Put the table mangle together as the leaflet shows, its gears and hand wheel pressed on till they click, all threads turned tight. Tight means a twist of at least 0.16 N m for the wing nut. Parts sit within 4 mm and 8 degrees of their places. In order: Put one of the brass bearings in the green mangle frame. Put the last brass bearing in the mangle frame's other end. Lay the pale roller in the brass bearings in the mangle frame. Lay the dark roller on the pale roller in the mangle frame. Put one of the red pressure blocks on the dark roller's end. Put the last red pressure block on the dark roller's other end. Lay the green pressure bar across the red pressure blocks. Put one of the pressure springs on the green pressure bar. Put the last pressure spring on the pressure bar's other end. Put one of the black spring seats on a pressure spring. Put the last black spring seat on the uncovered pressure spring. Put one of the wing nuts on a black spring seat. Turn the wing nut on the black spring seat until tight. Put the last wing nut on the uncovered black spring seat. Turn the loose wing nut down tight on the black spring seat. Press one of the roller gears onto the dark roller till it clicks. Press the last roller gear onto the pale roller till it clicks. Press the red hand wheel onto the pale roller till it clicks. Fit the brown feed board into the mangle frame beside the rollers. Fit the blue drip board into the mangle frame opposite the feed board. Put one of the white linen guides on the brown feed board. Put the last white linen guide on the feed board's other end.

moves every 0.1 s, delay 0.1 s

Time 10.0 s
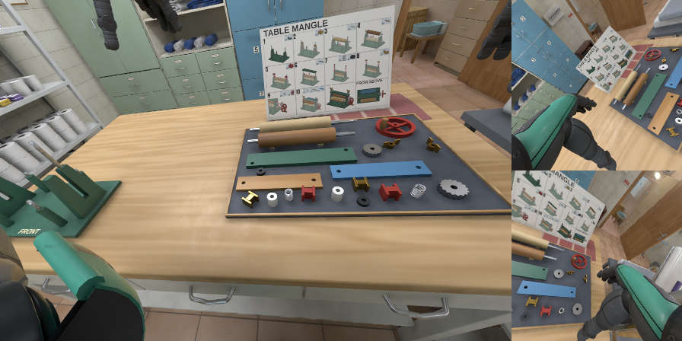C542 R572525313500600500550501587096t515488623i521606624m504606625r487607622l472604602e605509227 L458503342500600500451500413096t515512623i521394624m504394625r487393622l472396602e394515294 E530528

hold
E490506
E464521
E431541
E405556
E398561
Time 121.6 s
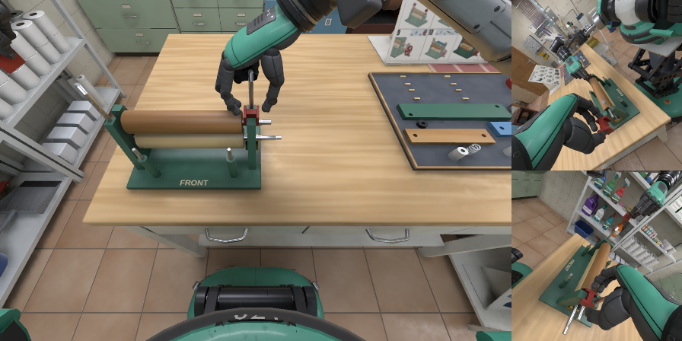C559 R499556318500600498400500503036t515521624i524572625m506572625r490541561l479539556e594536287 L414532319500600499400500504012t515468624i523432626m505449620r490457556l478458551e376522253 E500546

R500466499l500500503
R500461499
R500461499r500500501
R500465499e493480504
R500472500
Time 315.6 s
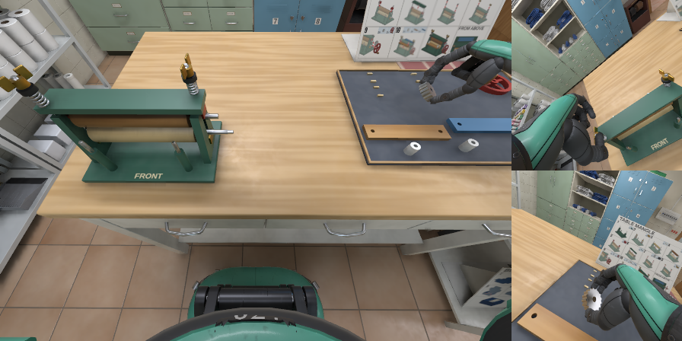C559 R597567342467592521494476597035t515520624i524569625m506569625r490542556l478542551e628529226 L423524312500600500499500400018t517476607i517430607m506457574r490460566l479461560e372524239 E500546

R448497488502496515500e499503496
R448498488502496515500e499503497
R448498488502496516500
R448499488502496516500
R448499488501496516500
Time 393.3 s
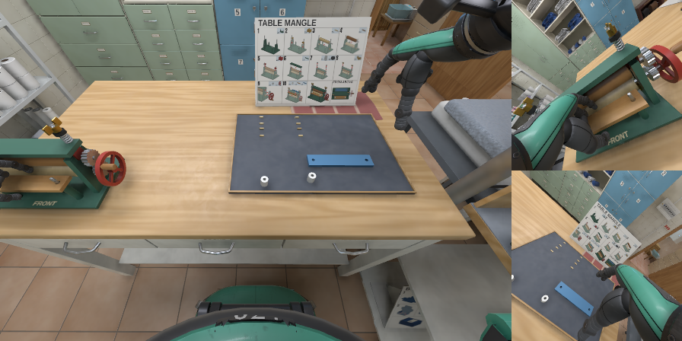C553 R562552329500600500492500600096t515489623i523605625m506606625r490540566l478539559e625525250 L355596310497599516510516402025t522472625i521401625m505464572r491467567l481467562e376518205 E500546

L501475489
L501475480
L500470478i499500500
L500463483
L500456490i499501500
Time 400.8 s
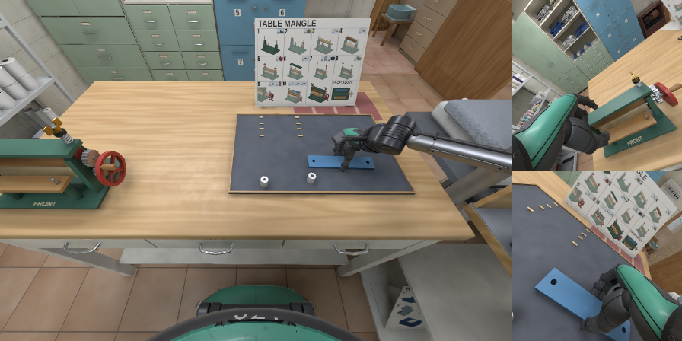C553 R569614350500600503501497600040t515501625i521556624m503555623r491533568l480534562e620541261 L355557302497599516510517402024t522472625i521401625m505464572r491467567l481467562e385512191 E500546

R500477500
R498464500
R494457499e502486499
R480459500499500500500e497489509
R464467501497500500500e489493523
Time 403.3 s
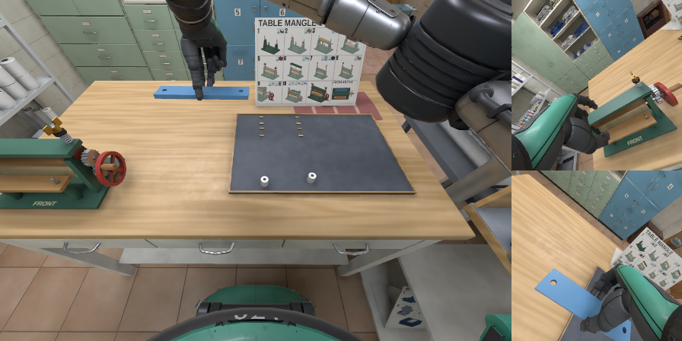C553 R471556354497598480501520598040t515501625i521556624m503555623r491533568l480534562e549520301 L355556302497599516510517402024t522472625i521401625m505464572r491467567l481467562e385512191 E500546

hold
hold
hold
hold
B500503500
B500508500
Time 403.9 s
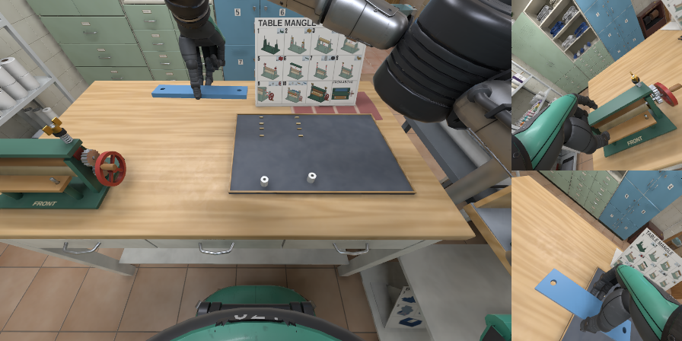C553 R471556354496598481501519598040t515501625i521556624m503555623r491533568l480534562e548520301 L355556302497599516510517402024t522472625i521401625m505464572r491467567l481467562e385512191 E500546

B500514500
R497500499 B500519500
B500525500
B500531500
B501536500
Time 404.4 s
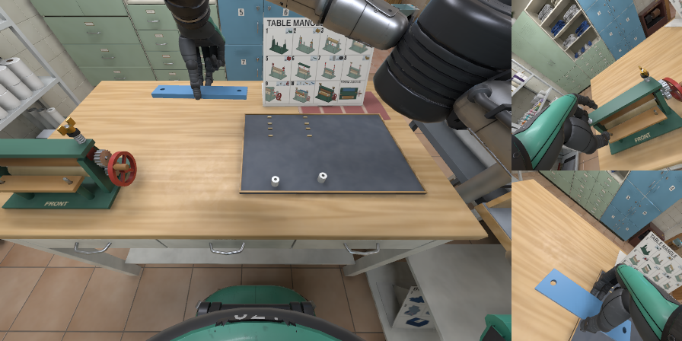C553 R471556354496598481501519598040t515501625i521556624m503555623r491533568l480534562e549520301 L355556302497599516510517402024t522472625i521401625m505464572r491467567l481467562e386512191 E500546

B501540500
B500544500
B500548500
B501551500
B501553500
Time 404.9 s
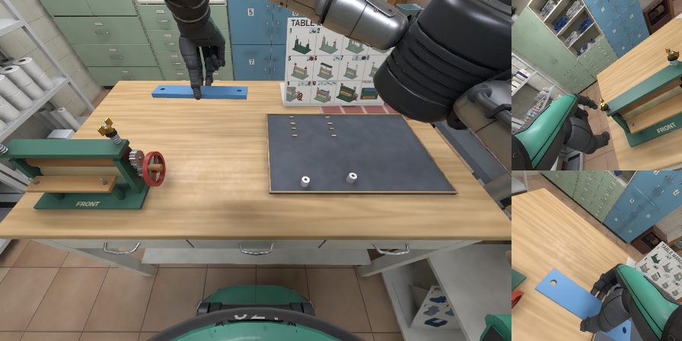C553 R471556354496598481501519598040t515501625i521556624m503555623r491533568l480534562e550520301 L355556302497599516510517402024t522472625i521401625m505464572r491467567l481467562e387512191 E500546

B500555500
B500557501
B500558501
B501558500
B501557500
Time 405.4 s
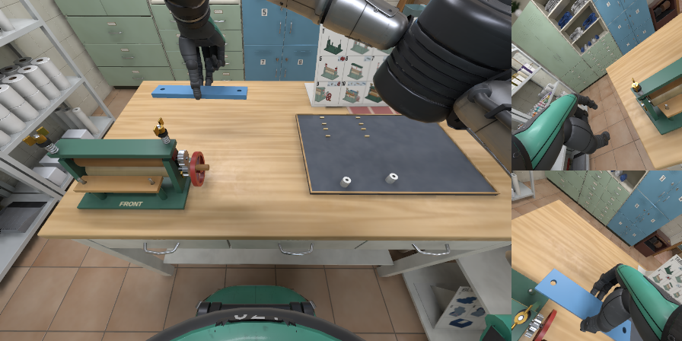C553 R471556354496598481501519598040t515501625i521556624m503555623r491533568l480534562e548520301 L355556302497599516510517402024t522472625i521401625m505464572r491467567l481467562e385512191 E500546

B500556500
B500554500
B501552500
B501549500
B500546500
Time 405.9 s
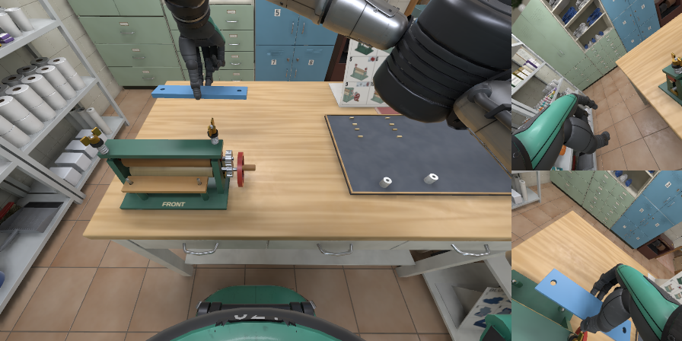C553 R471556354496598481501519598040t515501625i521556624m503555623r491533568l480534562e551520301 L355556302497599516510517402024t522472625i521401625m505464572r491467567l481467562e388512191 E500546

B500542500
B500537500
B500532500
B500527500
B500522500
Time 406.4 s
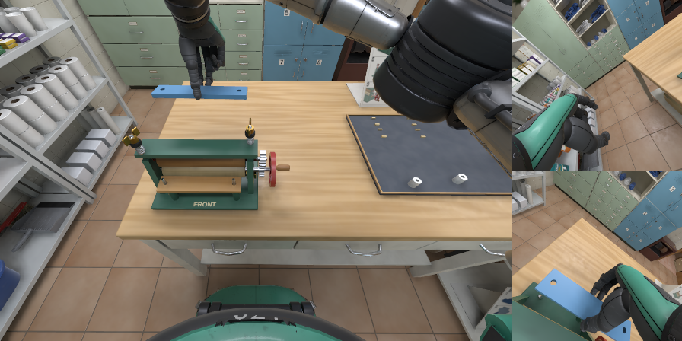C553 R471556354497598481501519598040t515501625i521556624m503555623r491533568l480534562e550520301 L355557302497599516510517402024t522472625i521401625m505464572r491467567l481467562e387512191 E500546

B500516500
B500510500
hold
hold
hold
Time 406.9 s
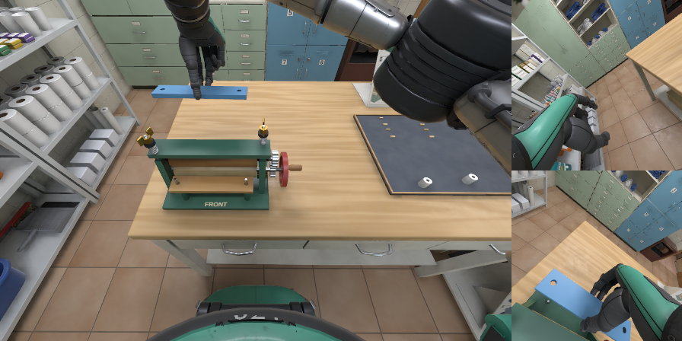C553 R471556354497598481501519598040t515501625i521556624m503555623r491533568l480534562e548520301 L355557302497599516510517402024t522472625i521401625m505464572r491467567l481467562e385512191 E500546

R502511501499500500500
R501524503498499500500
R502534504497499500500
R504537505497499500500
R505540505497499500500
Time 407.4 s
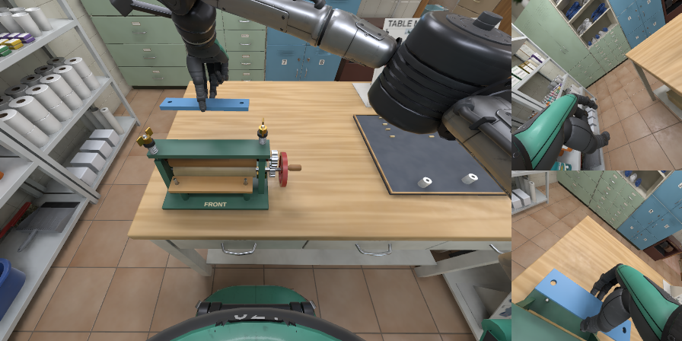C553 R472567355497597478500522597040t515501625i521556624m503555623r491533568l480534562e549524302 L355557302497599516510517402024t522472625i521401625m505464572r491467567l481467562e385512191 E500546

R505540504497499500500
R504540504497499501500e500517501
R503538502497499501500e501515500
R503533494497499500500
R502526484
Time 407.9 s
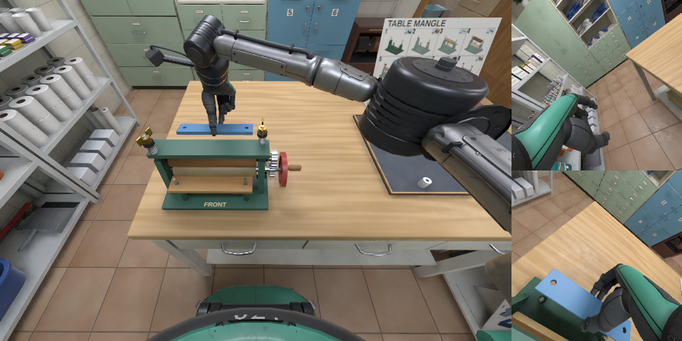C553 R474588356497596472498528596040t515501625i521556624m503555623r491533568l480534562e549534302 L355556302497599516510517402024t522472625i521401625m505464572r491467567l481467562e385512191 E500546

R502515481
R501507482
R501502489
hold
hold
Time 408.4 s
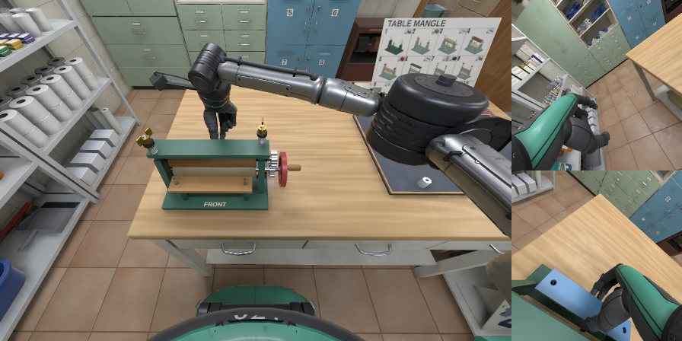C553 R474594349497596471498529596040t515501625i521556624m503555623r491533568l480534562e554539302 L355556302497599516510517402024t522472625i521401625m505464572r491467567l481467562e385512191 E500546

hold
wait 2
R499499500
hold
R499499500
hold
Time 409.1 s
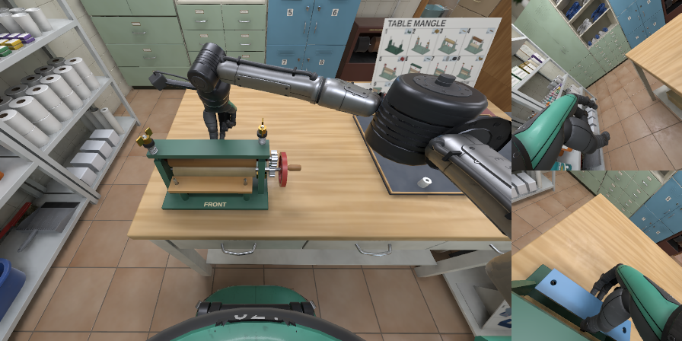C553 R474594349497596471498529596040t515501625i521556624m503555623r491533568l480534562e553539302 L355556302497599516510517402024t522472625i521401625m505464572r491467567l481467562e385512191 E500546

hold
R500501499501500501500
R499504498502500501500
R500506499
R500507500
hold
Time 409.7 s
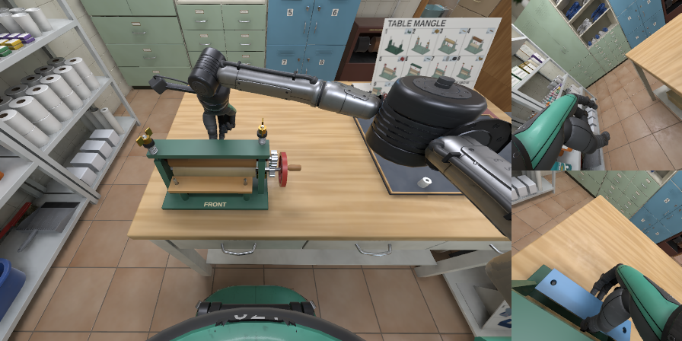C553 R473595349496596473498527596040t515501625i521556624m503555623r491533568l480534562e554540301 L355556302497599516510517402024t522472625i521401625m505464572r491467567l481467562e385512191 E500546

hold
hold
R501501499
R501503500
R500503500
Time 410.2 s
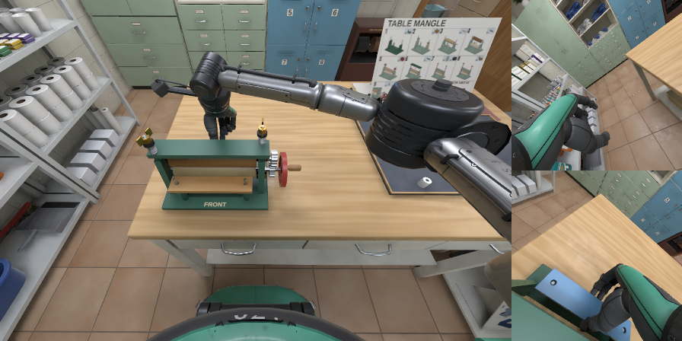C553 R474597349496596473498527596040t515501625i521556624m503556623r491533568l480534562e554540301 L355556302497599516510517402024t522472625i521401625m505464572r491467567l481467562e385512191 E500546

hold
hold
hold
Rt500502499i499504500m500504500
Ri498504500
Ri498504500m501505500
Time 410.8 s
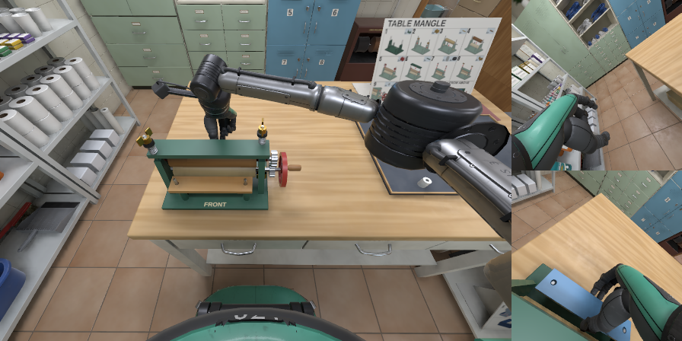C553 R474598349496596473498527596042t515501625i520558624m503557623r491533568l480534562e554541301 L355556302497599516510517402024t522472625i521401625m505464572r491467567l481467562e385512191 E500546

Rt501502500i499504500m501504500
Ri501504500m500504499
Ri501504500m499504499
Ri501504500m499504499
Ri501504500m499505500
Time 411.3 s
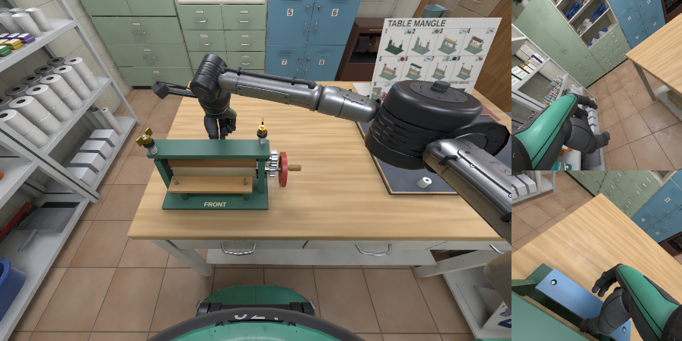C553 R474598349496596473498527596048t515501624i520564624m503564622r491533568l480534562e554541301 L355556302497599516510517402024t522472625i521401625m505464572r491467567l481467562e385512191 E500546

Rt500502500i500504499m500506500
Ri500504499m500506500
Rt499502500i500504499m500505500
Ri500505500
R500498501i500505500
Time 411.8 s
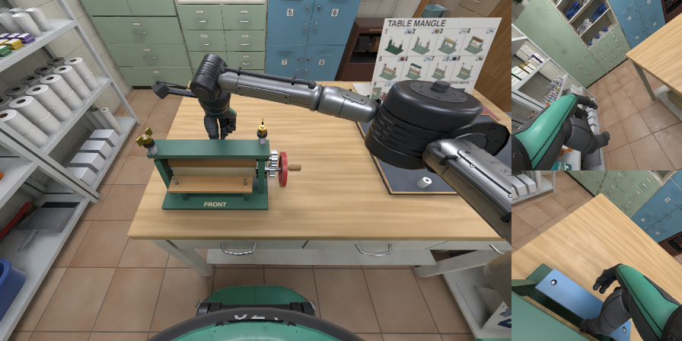C553 R474598349496596473498527596056t515501624i520570623m503572622r491533568l480534562e554541301 L355556302497599516510517402024t522472625i521401625m505464572r491467567l481467562e385512191 E500546

R500490503t499502500
R500481508
R500477517i501500501m500500502
R500476524i501498501m501499502
R500467518i501497501e490481501
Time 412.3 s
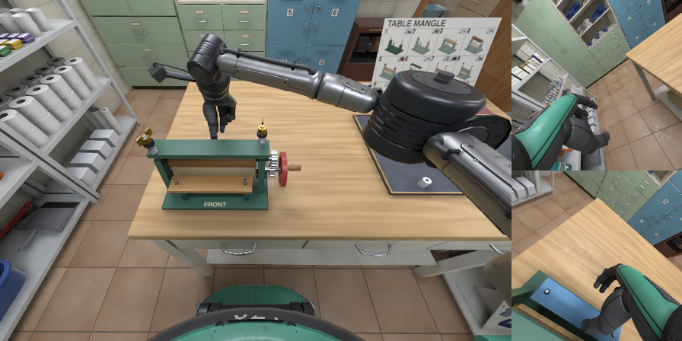C553 R474590354496596473498527596056t514502624i521575624m503573623r491533568l480534562e552538302 L355556302497599516510517402024t522472625i521401625m505464572r491467567l481467562e385512191 E500546

R501458508i500498501m501500502e496476501
R501452501
R501452499i500500501
R500457499
R500464500
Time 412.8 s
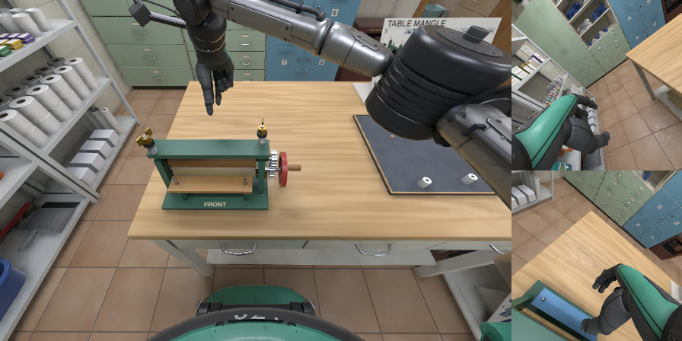C553 R474568357496596473498527596055t514502624i521572625m504573625r491533568l480534562e549527302 L355556302497599516510517402024t522472625i521401625m505464572r491467567l481467562e385512191 E500546

R500472500500500500500
R500480500
R500489500
hold
hold
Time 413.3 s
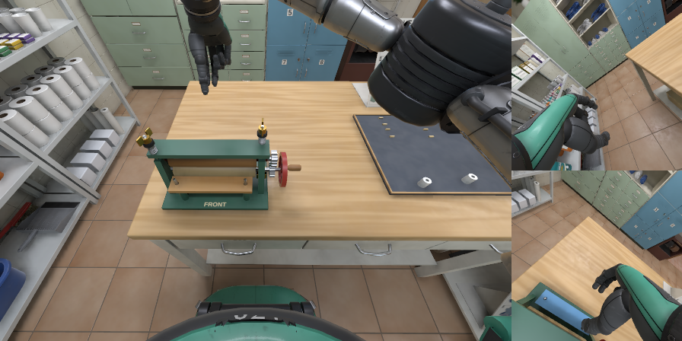C553 R474557357496596473498527596055t514503624i521572625m504573625r491533568l480534562e547521301 L355556302497599516510517402024t522472625i521401625m505464572r491467567l481467562e385512191 E500546

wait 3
R501500500
hold
hold
R500500500
hold
R502500499t501505500i503498500m502498500r499507498l499505498 L502499500
R513500496501499499500t501510500i503497500m502497500 L513499504499501500500
R526500494502497498500t501514500i502497500m502497500e530499502 L526498509498502500500
R540500491503496497500t500514500 L540497514498502500500
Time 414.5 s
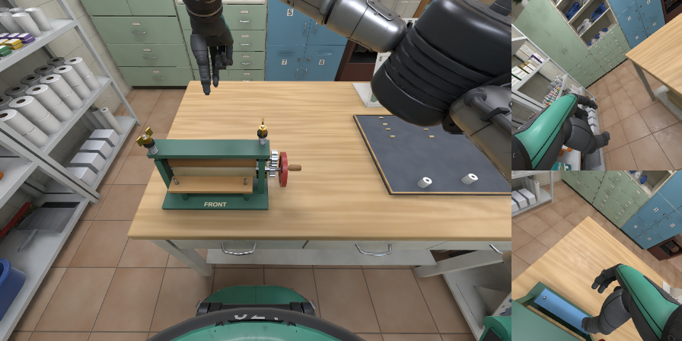C553 R476557357497596473498526596049t515507624i523571625m505571625r490538566l479538560e550522301 L357556302497599516510516402024t522472625i521401625m505464572r491467567l481467562e385511191 E500546

R549500488503495497500t500513500 L549495516498503500500
R553500487503494496500t500504500i500498500m500497500l500501499 L553495517497503500500
R553500487503494496500i499500500m500499500 L552496518497503499500
R552501487503494496500t499500500i499500500e549500486 L552497518497503499500
R552502487503494496500t500509499i500497499m500497499r500500499 L552496518497504500500
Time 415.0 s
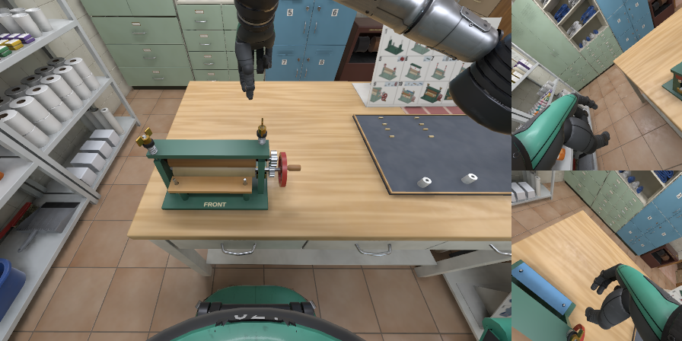C553 R500557351504598480490520597032t515521624i524568625m506568625r490540566l479539559e575523299 L381555310498599511505511401024t522472625i521401625m505464572r491467567l481467562e384505197 E500546

R553502487503494495500t500502500i501501500m500501500r500500501l500500501 L552496518497504500500
R553503487503495496500t500504500i500499500m500499500r501500500l501500500 L552496518498503500500
R552506487503495496500t500499501i500502501m500503501r500500501 L552496517498503500500
R550508488503494496500 L550496517498504500500
R539508490502495497500t500499500 L540497514498503499500
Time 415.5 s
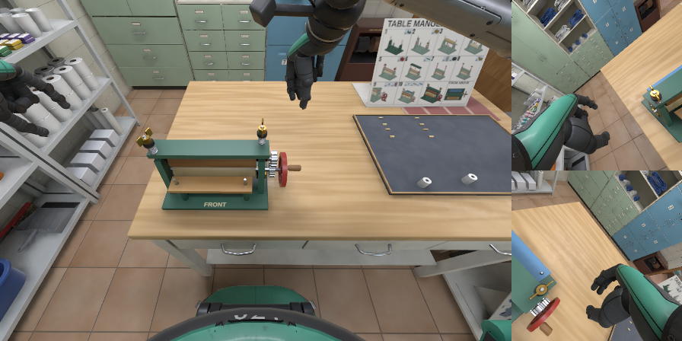C553 R528559344513598488482515597028t515525624i523568625m506568625r490540566l479539559e600526287 L409553320499600506498506400024t522472625i521401625m505464572r491467567l481467562e377505213 E500546

R528507493502497498500 L529498511498502499500
R522507495501498498500e516500483 L523498508
R521507495501498498500 L519498507499501500500
R526509494502497498500 L524498509499502500500e501568554
R537514491503496497500 L533498512498502500500e513565565
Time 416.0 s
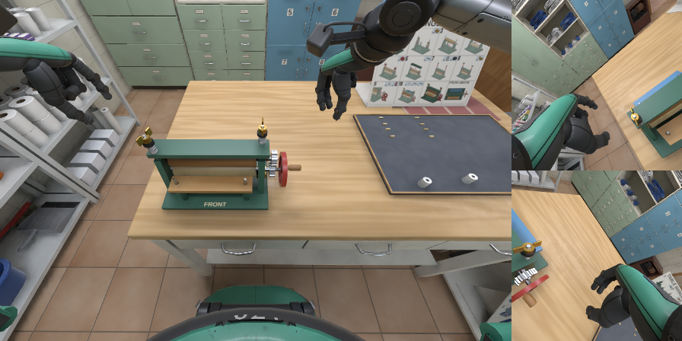C553 R544563340518598492476512596030t515524624i524569626m506570626r490540566l479539559e612528275 L426551325500600503494503400024t522472625i521401625m505464572r491467567l481467562e372523235 E500546

R546519488503495497500 L541495513498504501500
R550522488503495497500 L535496511
R549523488504495497500 L522498506499502501500
R547522487504495497500 L509499502
R547521487504495496500
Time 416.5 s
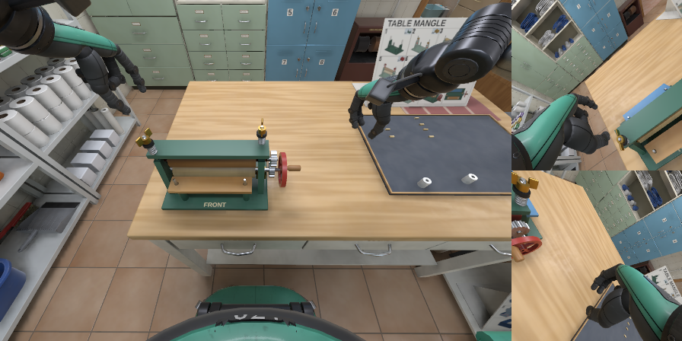C553 R567573335523597500468508594030t515524624i524569626m506570626r490540566l479539559e624531253 L441551330500600500491500400024t522472625i521401625m505464572r491467567l481467562e379544260 E500546

R547522488503495496500
R547523488503495497500
R548523489504495497500
R549522489504495497500
R548523488504495497500e498495467
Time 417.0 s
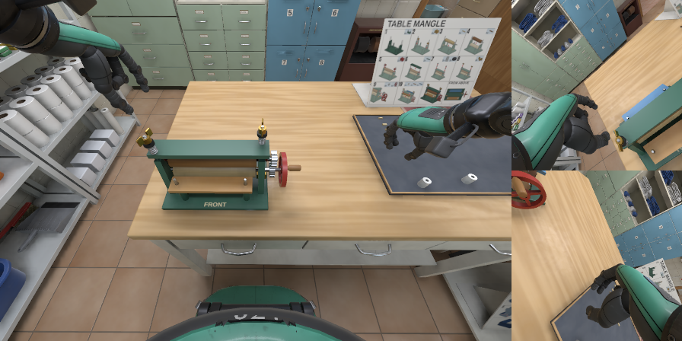C553 R592585329529595509460504591030t515524624i524569626m506570626r490540566l479539559e628529229 L441551331500600500490500400024t522472625i521401625m505464572r491467567l481467562e380545261 E500546

R546522488504496497500e497497472
R542520490504496497500e497497478
R536516492503496498500e498496483
R527513493502497499500
R517507496502498499500
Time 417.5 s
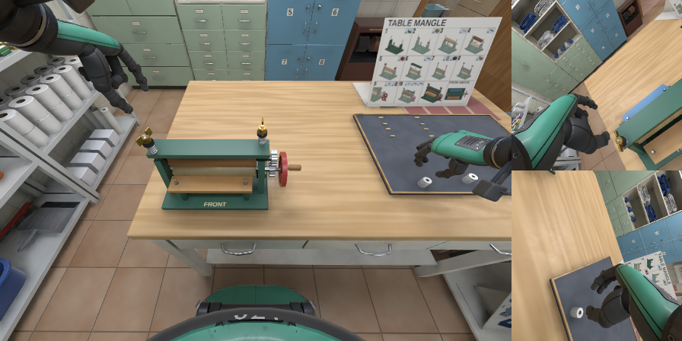C553 R615596323533593517452500588030t515524624i524569626m506570626r490540566l479539559e627527215 L441551330500600500490500400024t522472625i521401625m505464572r491467567l481467562e380545261 E500546

R507504497
hold
hold
hold
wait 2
L499500500
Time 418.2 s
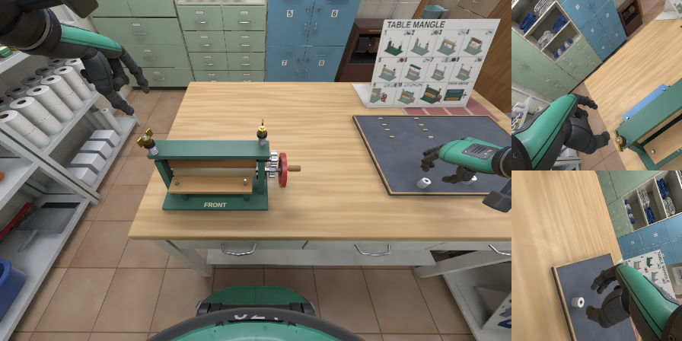C553 R620598322533592520451499587030t515524624i524569626m506570626r490540566l479539559e627526214 L441551331500600500490500400024t522472625i521401625m505464572r491467567l481467562e380545261 E500546

hold
hold
hold
R507509505499500500500
R513519509
R511525508499500500500
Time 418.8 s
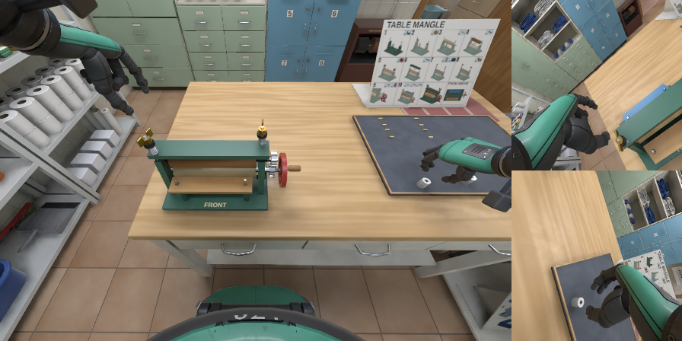C553 R621600323533592519451500587030t515524624i524569626m506570626r490540566l479539559e627527215 L441551331500600500490500400024t522472625i521401625m505464572r491467567l481467562e380545261 E500546

R505525504
R501523501
R500520500
R500511499
R500504500
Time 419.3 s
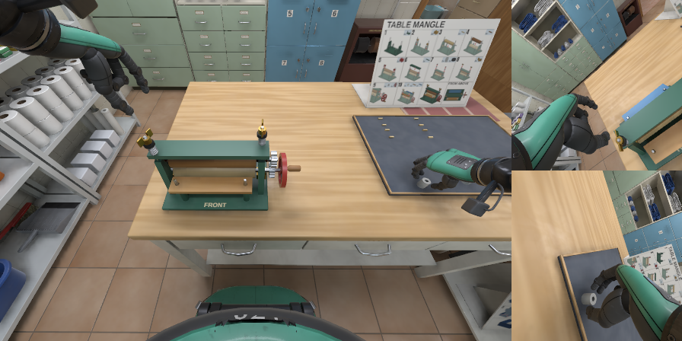C553 R624612325533593518451501587030t515524624i524569626m506570626r490540566l479539559e628529222 L441551331500600500490500400024t522472625i521401625m505464572r491467567l481467562e380545261 E500546

R500500500
hold
Rt500503500i500496500m500496500
Rt500505500i500494500m500494500
Rt500505500i500494500
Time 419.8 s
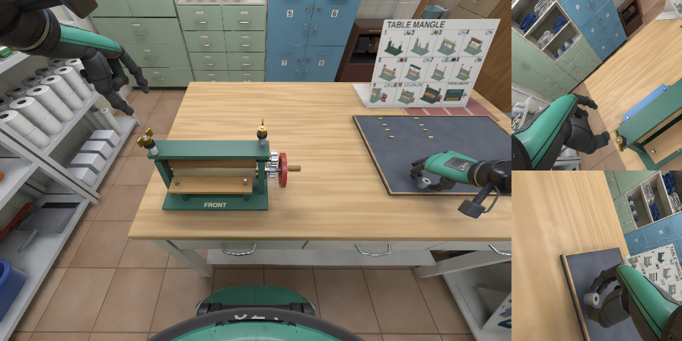C553 R623613325533593518451500587027t515525624i524567626m506568626r490540566l479539559e628529222 L441551331500600500490500400024t522472625i521401625m505464572r491467567l481467562e380545261 E500546

Rt500504500i500493499m500494499
Rt500504500i500493500m500494500
Rt500501500i500496500m500494500
Rt500499500i500500499m500495500
Rt501506499i499497499m500499499
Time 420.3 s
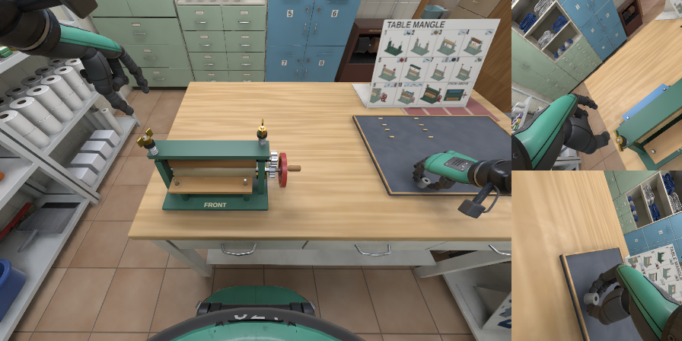C553 R623613325533593518451500587017t515528625i524560626m506560626r490540566l479539559e628529222 L441551331500600500490500400024t522472625i521401625m505464572r491467567l481467562e380545261 E500546

Rt501514496i499494498m500497497r500500498l500500498
Rt501516495i499493498r500500497
R500498500t501514496m500495497l500500497
R500488500i499492498m499494498r500500497
R500475500t502512497r500500497l501501498
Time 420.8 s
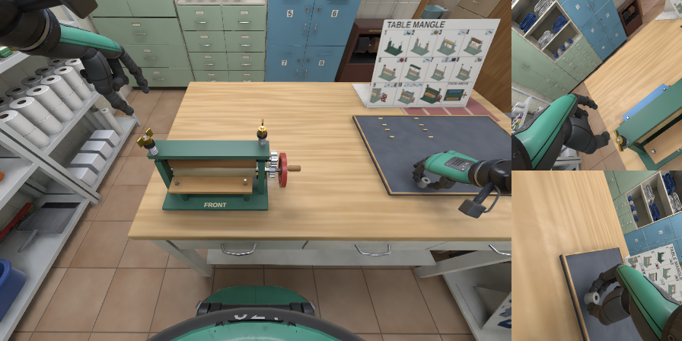C553 R624612325533593518451501587014t515531624i524560626m507560625r490540563l479540557e628529222 L441551331500600500490500400024t522472625i521401625m505464572r491467567l481467562e380545261 E500546

R497462499l501501498
R492455498500498500500i498492497r500500497l501501498e497496484
R477459497500493500500t502513497i498492497l500500498e498499486
R461468496499488500500t502515496i498491497m500494498r500501497l500500498
R451471496500485500500t502517495i498490497m500493497l500500498
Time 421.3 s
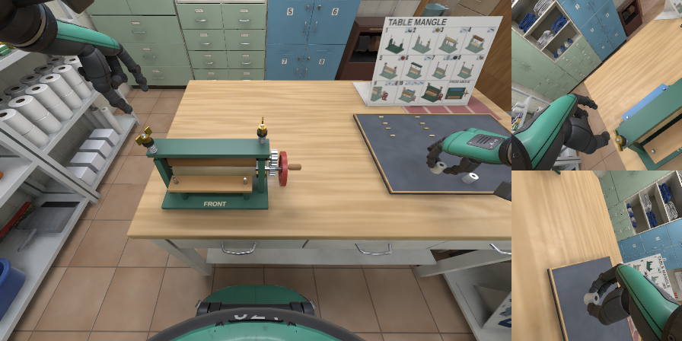C553 R617593324532592521445500584014t515530624i524559626m506559625r490540559l479540554e627527215 L441550330500600500490500400024t522472625i521401625m505464572r491467567l481467562e380545261 E500546

R448478493499484500500t502518494i498490496r500501498l500501498
R448477494500485500500r500501498
R448477495500485501500l500501499
R448477495499484501500
R448477495499484501500r499502499
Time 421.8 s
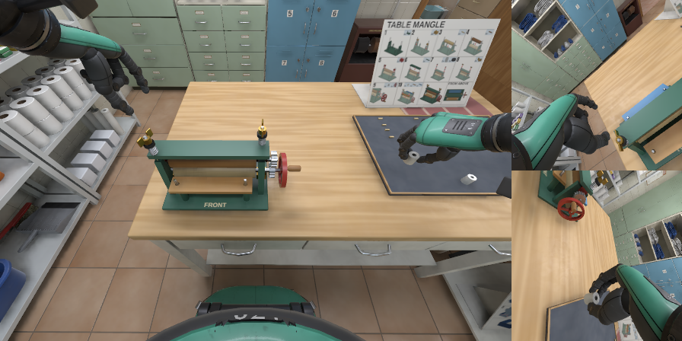C553 R590580322525593528424500565014t514531624i524559625m506559625r490541556l478542551e627526216 L441551331500600500490500400024t522472625i521401625m505464572r491467567l481467562e380545261 E500546

R448477495500485500500
R449476495500485500500t502515496i498490497m500494497
R449477495500484501500t502513496i498491497
R448478494500484501500t502512497m500495498
R448478494500485500500
